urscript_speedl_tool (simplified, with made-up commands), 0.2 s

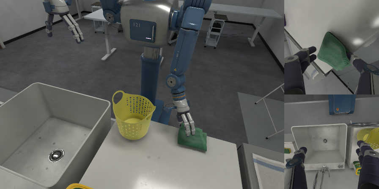R -315 257 651, 0 100 0, 95 0 -31, 126, tips 0 -75 146, 12 74 147, -12 74 147. L 225 596 445, 26 82 -52, -12 56 82, 78, tips 0 47 146, 12 -47 147, -12 -48 147. Camera 650, 2 66 75, 100 -4 0

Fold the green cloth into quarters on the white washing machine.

right: speedl(in_tool([0.000, 0.000, 0.000, 0.00, 0.00, 0.00]), a=5)
right: rq_move(0)
right: set_thumb([0.000, 0.000, 0.000])
right: set_index([0.000, 0.000, 0.000])
right: set_middle([0.000, 0.000, 0.000])
left: speedl(in_tool([-0.005, 0.015, 0.003, -0.07, -0.12, -0.14]), a=5)
left: rq_move(105)
left: set_thumb([0.000, 0.014, 0.000])
left: set_index([0.000, 0.015, 0.000])
left: set_middle([0.000, 0.014, 0.000])
